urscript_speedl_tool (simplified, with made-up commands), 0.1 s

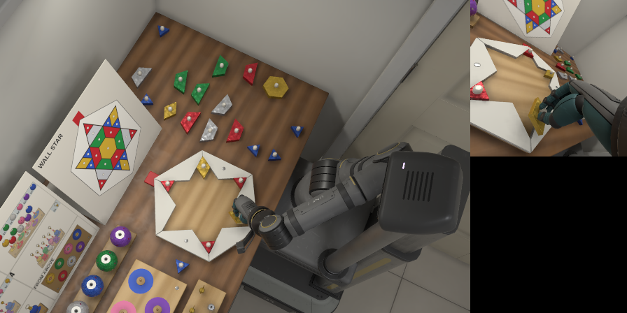R 164 1389 371, -1 100 -1, -43 0 90, 4, tips 13 29 104, 20 45 105, 5 46 106. Base. Camera 1461, 10 93 36, 99 -11 0

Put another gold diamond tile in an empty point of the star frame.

speedl(in_tool([0.006, 0.001, 0.043, -0.07, -0.07, 0.09]), a=5)
rq_move(255)
set_thumb([0.000, 0.000, 0.000])
set_index([0.000, 0.000, 0.000])
set_middle([0.000, 0.000, 0.000])
set_base([0.000, 0.000, 0.00])
